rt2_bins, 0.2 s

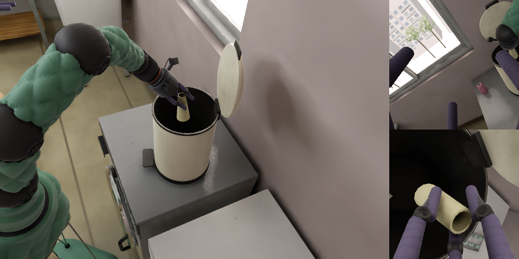R 566 -399 392, 31 -58 -75, 36 -66 66, 36. L 414 46 742, 64 -76 -7, -77 -63 -13, 102. Camera -161 -634 1155, 62 16 -77, 34 -94 8

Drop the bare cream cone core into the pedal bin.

0 128 128 127 128 128 128 110 128 128 128 128 128 128 0
